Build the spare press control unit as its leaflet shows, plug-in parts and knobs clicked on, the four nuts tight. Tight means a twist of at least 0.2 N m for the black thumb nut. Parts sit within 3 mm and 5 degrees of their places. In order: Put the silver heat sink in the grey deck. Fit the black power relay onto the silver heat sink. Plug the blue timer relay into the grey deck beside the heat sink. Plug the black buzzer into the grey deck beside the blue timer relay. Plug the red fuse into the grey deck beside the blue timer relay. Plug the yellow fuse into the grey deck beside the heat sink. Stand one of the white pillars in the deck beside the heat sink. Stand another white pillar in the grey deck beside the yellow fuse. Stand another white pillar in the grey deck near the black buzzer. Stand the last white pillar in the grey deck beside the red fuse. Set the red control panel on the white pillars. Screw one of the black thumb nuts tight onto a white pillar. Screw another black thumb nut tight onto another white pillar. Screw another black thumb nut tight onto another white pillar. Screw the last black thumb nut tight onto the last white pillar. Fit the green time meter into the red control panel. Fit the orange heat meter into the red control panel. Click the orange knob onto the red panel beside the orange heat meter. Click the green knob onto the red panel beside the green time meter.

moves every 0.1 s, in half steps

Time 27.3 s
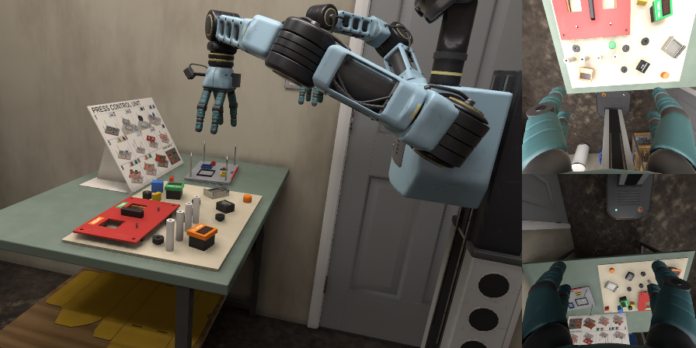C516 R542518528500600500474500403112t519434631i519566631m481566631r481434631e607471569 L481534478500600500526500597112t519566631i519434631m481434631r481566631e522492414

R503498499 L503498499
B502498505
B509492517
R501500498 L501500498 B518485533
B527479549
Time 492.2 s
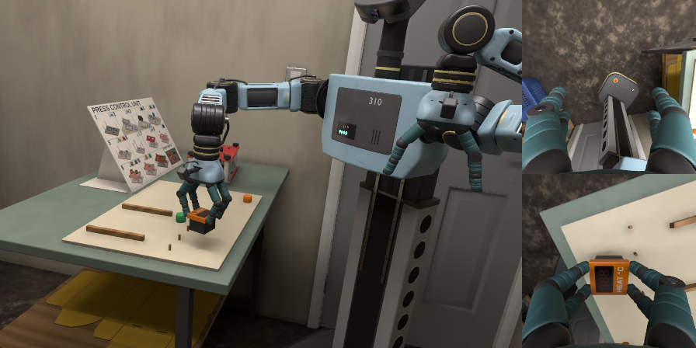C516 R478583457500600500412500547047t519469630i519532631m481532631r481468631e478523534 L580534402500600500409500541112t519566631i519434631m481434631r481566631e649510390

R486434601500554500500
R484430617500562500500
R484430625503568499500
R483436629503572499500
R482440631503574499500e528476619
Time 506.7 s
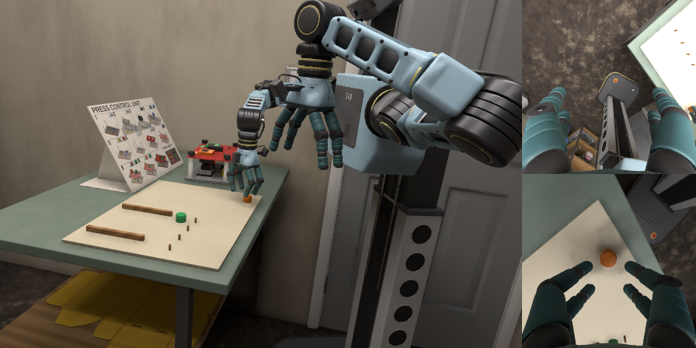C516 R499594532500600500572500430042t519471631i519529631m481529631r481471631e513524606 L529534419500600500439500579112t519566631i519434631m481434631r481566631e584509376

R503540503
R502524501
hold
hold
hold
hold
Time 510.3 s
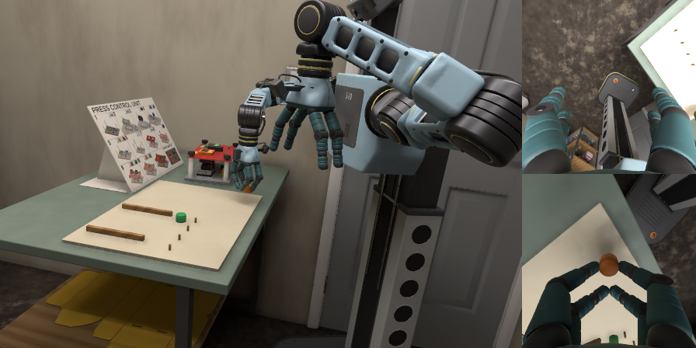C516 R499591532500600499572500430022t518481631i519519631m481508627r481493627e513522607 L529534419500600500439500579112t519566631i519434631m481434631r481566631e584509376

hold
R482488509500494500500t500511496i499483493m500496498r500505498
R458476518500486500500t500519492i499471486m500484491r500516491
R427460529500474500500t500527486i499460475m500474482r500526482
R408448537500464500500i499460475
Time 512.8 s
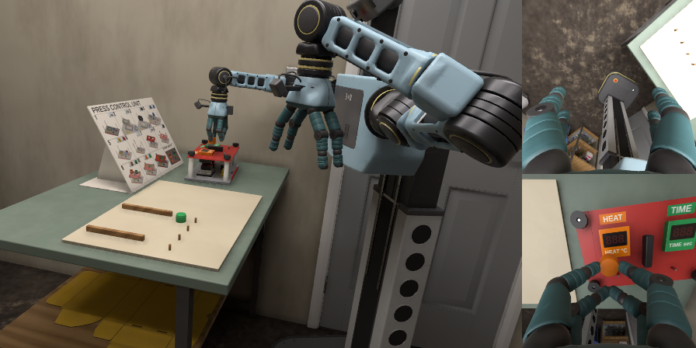C516 R471567593500600501513500599019t518483630i519519631m481505626r481495626e538516624 L529534419500600500439500579112t519566631i519434631m481434631r481566631e584509376

R586536533499460497500i498459473
R549544516i498459473
R520534504i498459473
R506520500501498498500i498459473
Ri498459473
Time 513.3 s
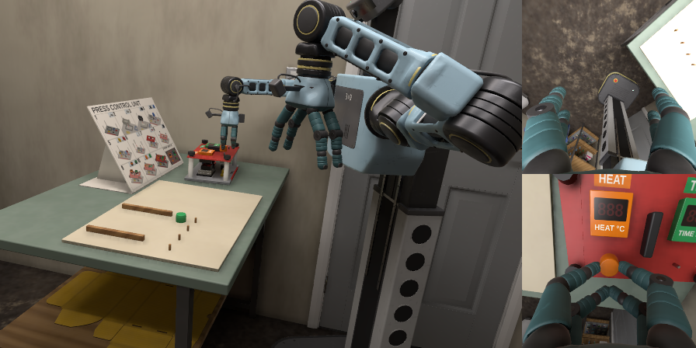C516 R479574596501600500499500600019t518483630i519519631m481505626r481495626e548517628 L528534419500600500439500579112t519566631i519434631m481434631r481566631e584509376

Ri498459473
Ri498459473
Ri498459473
Ri498459473
Ri498459473
R501498498i498459473
Ri498459473
Rt501525488i497459473
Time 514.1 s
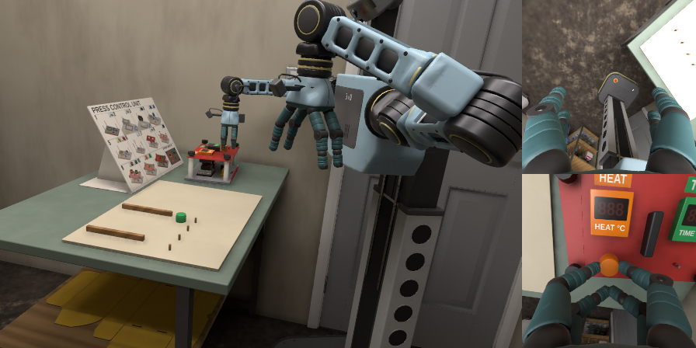C516 R479574596501600500499500600019t518483630i519519631m481505626r481495626e548517628 L529534419500600500439500579112t519566631i519434631m481434631r481566631e584509376

Ri497459473
Ri497459473
Ri497459473
Ri497459473
R504502499i497459473
R508508496i497459472
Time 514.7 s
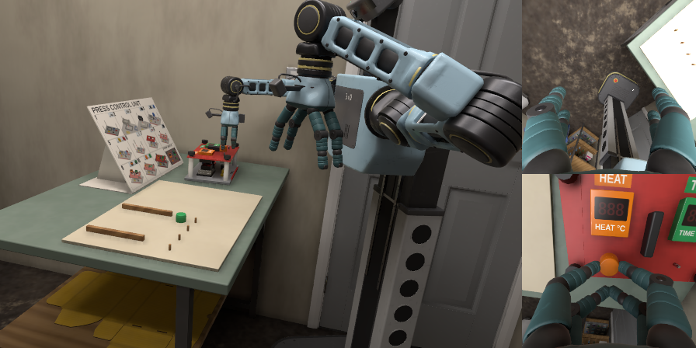C516 R479574596501600500499500600019t520483630i519518631m481505626r481495626e548517628 L529534419500600500439500579112t519566631i519434631m481434631r481566631e584509376

R510514495i498459472
R508516496i498459472
R504514499i498459473
Ri498459472
Ri498459472
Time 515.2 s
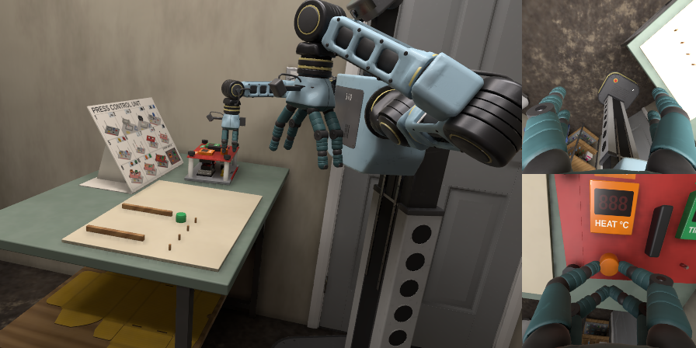C516 R480577596501600501499500600019t520483630i519518631m481505626r481495626e549517628 L529534419500600500439500579112t519566631i519434631m481434631r481566631e584509376

Ri498459472
Ri498459472
Ri498459472
Ri498459472
R503500499i498459472
R503504499t499525488i498459472
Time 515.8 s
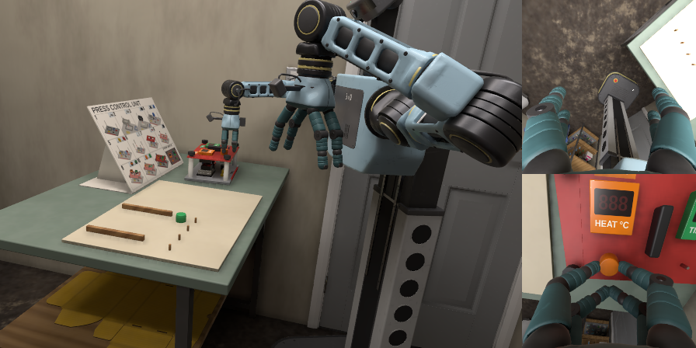C516 R480577596501600500499500600019t520483630i519518631m481505626r481495626e549517628 L529534419500600500439500579112t519566631i519434631m481434631r481566631e584509376

R503510499i498459472
R502512501i498459472
R502512501i498459472
R502514501i498459472
R502518501i498459472
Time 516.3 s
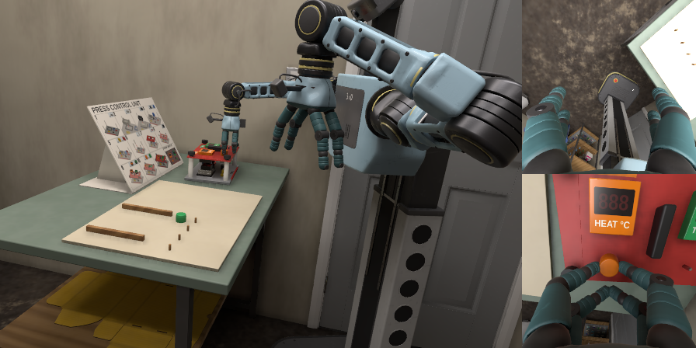C516 R480578596500600501499499600020t519483630i519518631m481505626r481495626e549517628 L529534419500600500439500579112t519566631i519434631m481434631r481566631e584509376

R502522501i498459472
R502524501i498459472
Rt500527486i500460475
hold
R502520501
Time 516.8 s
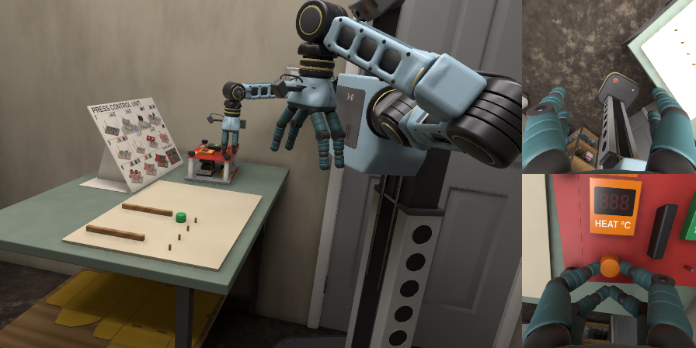C516 R480579595499600501499499600020t519484629i519520630m481505626r481495626e549517628 L529534419500600500439500579112t519566631i519434631m481434631r481566631e584509376

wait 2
R501512503
R501504503
R501496503
R502492501
R502492501
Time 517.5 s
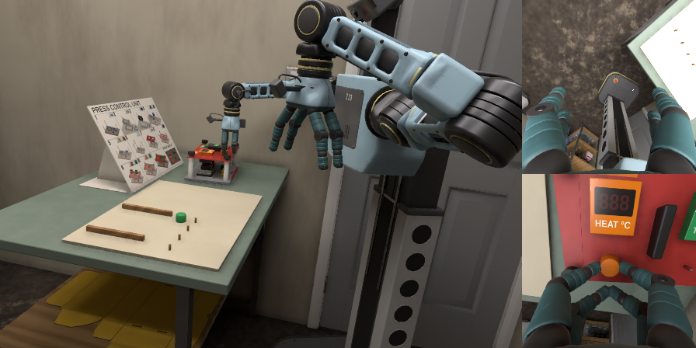C516 R480578595500600501499499600019t519484629i519519630m481505626r481495626e549517628 L529534419500600500439500579112t519566631i519434631m481434631r481566631e584509376

R502492501
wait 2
Rt500520491i500468484m500480488r500519488
Rt500507497i500488496m500493496r500507496
Rt500499500i500501500m500501500r500499500
Rt500497500i500503500m500503500r500497500
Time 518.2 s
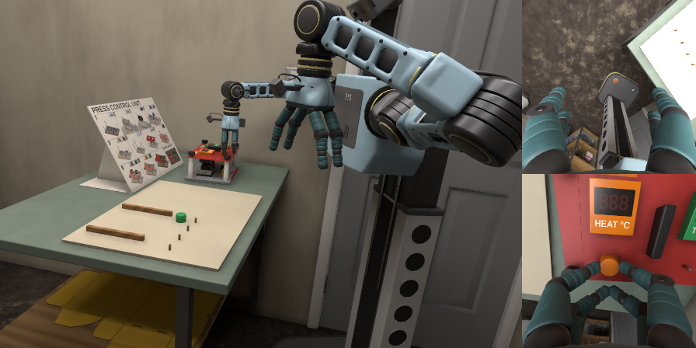C516 R480578596501600501499499600022t519482630i519520631m481507627r481494626e549517628 L529534419500600500439500579112t519566631i519434631m481434631r481566631e584509376

Rt500496500i500505499m500504500r500495500
Rt500490501i500510500m500515503r500484503
Rt500492501i500507501m500517504r500483504
Ri500503501m500515504r500485504
Rm500509502r500491502
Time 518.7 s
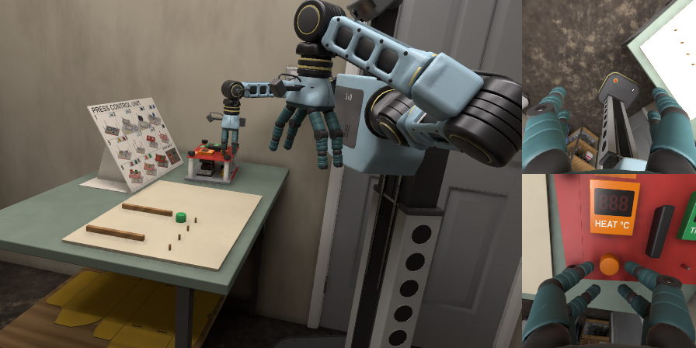C516 R480577596501600500499500600040t519472631i519528631m481523630r481478630e549517628 L529534419500600500439500579112t519566631i519434631m481434631r481566631e584509376

Rm500505501r500495501
Rm500503500r500497500
Rr500498500
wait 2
R503476499t500499500i500501500m500501500r500498500
R501452492500502500500
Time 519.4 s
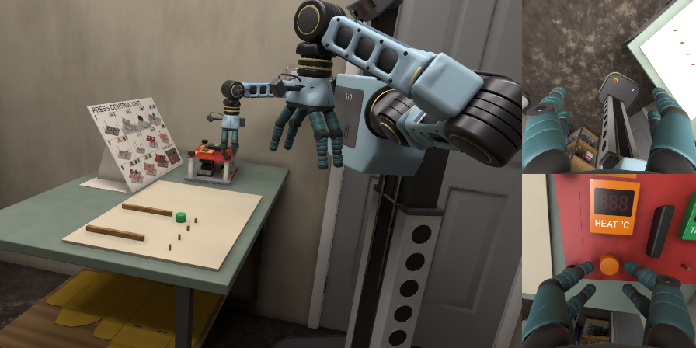C516 R480576596501600500499500600040t519472631i519528631m481528631r481472631e549517628 L529534419500600500439500579112t519566631i519434631m481434631r481566631e584509376

R494442456502514501500m500501500
R487450413502528501500
R481466380500538500500e416490472
R478478364500544500500e405486462 Le502494501
R476484362500546500500e402486453
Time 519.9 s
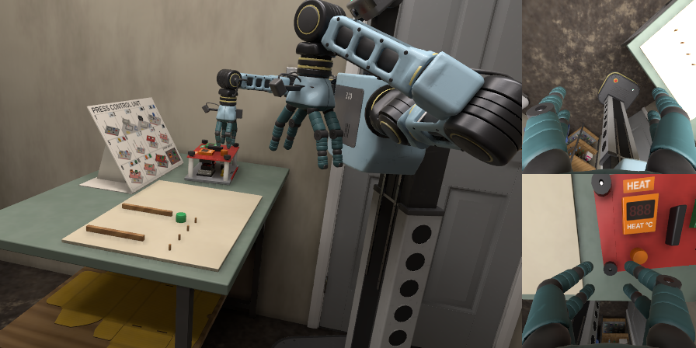C516 R477567578501600501518499598041t519471631i519528631m481529631r481471631e537516624 L529534419500600500439500579112t519566631i519434631m481434631r481566631e584508376

R479488360500546500500e399486443
R479490360499546502500
R479492360497546501500
R477496360497548501500
R477498360497548501500
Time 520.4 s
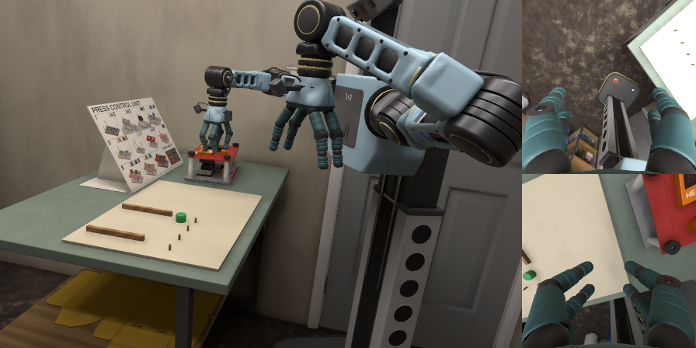C516 R472565549501600501550498586041t519471631i519528631m481529631r481471631e516513610 L529534419500600500439500579112t519566631i519434631m481434631r481566631e584509376

R477502360497546501500
R479506360497546501500
R479512360497546501500
R478520362499546502500e445502381
R478528364499546504500e454504373
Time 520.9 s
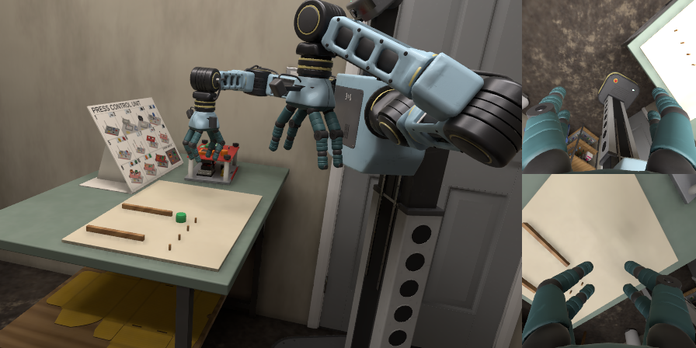C516 R467567519502600501576498565041t519471631i519528631m481529631r481471631e500513587 L529534419500600500439500579112t519566631i519434631m481434631r481566631e584509376

R477536366499546504500
R478548368497544503500
R478558375497542503500
R482574389497538503500
R485584406497532503500
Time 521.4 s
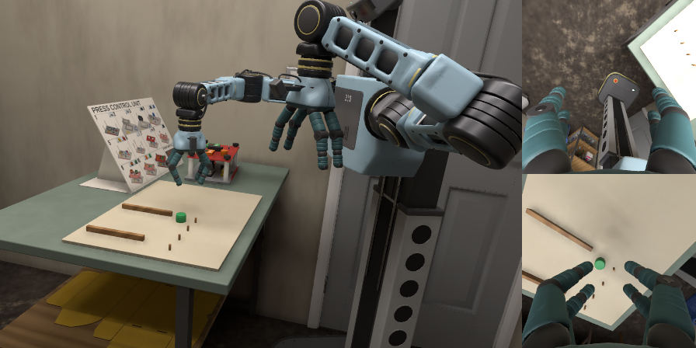C516 R462577491501600501593498537041t519471631i519529631m481529631r481471631e495517559 L529534419500600500439500579112t519566631i519434631m481434631r481566631e584509376

R490582436497522503500
R493570464497514503500
R497546489
R498522499
hold
